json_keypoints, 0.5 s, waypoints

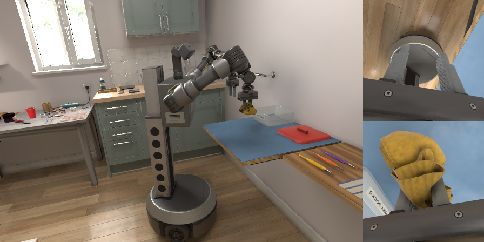R 481 -56 134, 0 0 -100, -95 -33 0, 19. L 411 300 161, 0 0 -100, 51 -86 0, 42. Base. Camera 314 -1369 531, -18 93 -32, 98 16 -7
{"right": {"points": [481.1, -56.3, 253.8, 499.2, -49.9, 133.8, 462.6, -62.6, 133.9]}, "left": {"points": [410.8, 299.5, 281.0, 426.9, 273.1, 161.0, 395.3, 325.9, 160.9]}, "base": [0.0, 0.0, 0.000]}

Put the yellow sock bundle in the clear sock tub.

{"right": {"points": [480.9, -56.2, 253.9, 497.4, -50.4, 133.9, 464.2, -61.9, 134.0]}, "left": {"points": [410.7, 299.7, 280.9, 426.8, 273.2, 161.0, 395.2, 326.0, 160.9]}, "base": [14.8, 0.4, 0.054]}
